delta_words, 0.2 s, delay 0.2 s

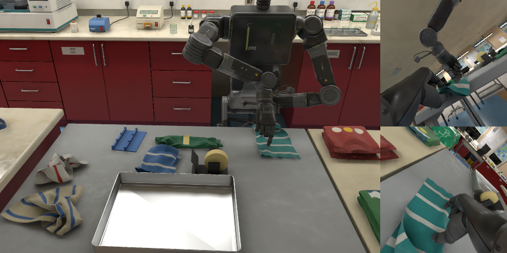R 308 697 1102, 0 100 0, -5 0 -100, 48, tips 15 4 125, 15 90 126, 6 44 74, -10 40 66, -21 39 60. L 340 707 1233, -4 47 -88, 2 88 47, 0, tips 15 -39 123, 16 -54 125, 7 -45 63, -10 -42 56, -22 -42 51. Base. Camera 1520, 0 51 86, 100 0 0

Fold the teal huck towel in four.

R left 1 down 1 near 1 open 1t500500500i500500500m500500500r500501500l500500500 L right 0 tipaway 0t501489496i502512495m500500500r501500500l501501500 B500500500
